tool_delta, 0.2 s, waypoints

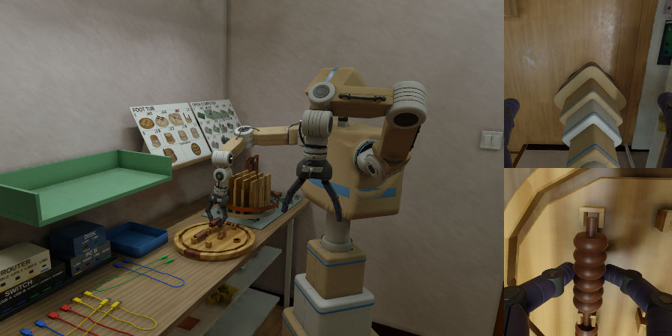R -155 643 1586, -16 98 8, 88 18 -44, 22, tips 0 -19 146, 0 20 146. L 165 341 921, 0 100 0, -92 0 39, 126, tips 0 75 146, 0 -74 147. Base. Camera 716, 1 24 97, 100 -2 0

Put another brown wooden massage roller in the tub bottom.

R503500500499499500486t500514495i500478492 L500500500 B500500500
